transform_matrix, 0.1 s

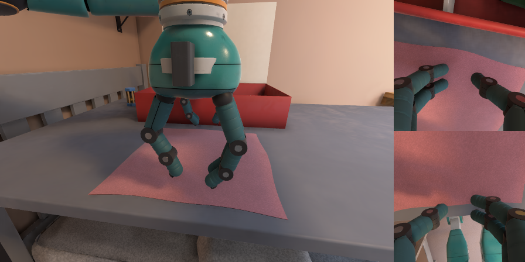R 367 40 846, -1 0 -100, -6 -100 0, 30, tips 0 -24 145, 12 23 146, -12 23 147. L 577 46 844, -1 0 -100, 13 -99 0, 30, tips 0 24 145, 12 -22 147, -12 -23 147. Base. Head 8 22. Camera 190 13 965, 92 13 -37, 14 -99 0
right matrix: 0.998 -0.057 -0.009 0.367 -0.057 -0.998 -0.004 0.040 -0.009 0.004 -1.000 0.846; gripper: 0.030; thumb: 0.000 -0.024 0.145; index: 0.012 0.023 0.146; middle: -0.012 0.023 0.147
left matrix: 0.992 0.127 -0.012 0.577 0.127 -0.992 -0.003 0.046 -0.013 0.001 -1.000 0.844; gripper: 0.030; thumb: 0.000 0.024 0.145; index: 0.012 -0.022 0.147; middle: -0.012 -0.023 0.147
base: 0.000 0.000 0.000
head: 0.138 0.384

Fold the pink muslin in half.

right matrix: 0.999 -0.032 -0.010 0.367 -0.032 -1.000 0.000 0.051 -0.010 0.000 -1.000 0.843
left matrix: 0.999 0.050 -0.004 0.581 0.050 -0.999 -0.001 0.050 -0.004 0.001 -1.000 0.840; thumb: 0.000 0.025 0.146; index: 0.012 -0.023 0.147
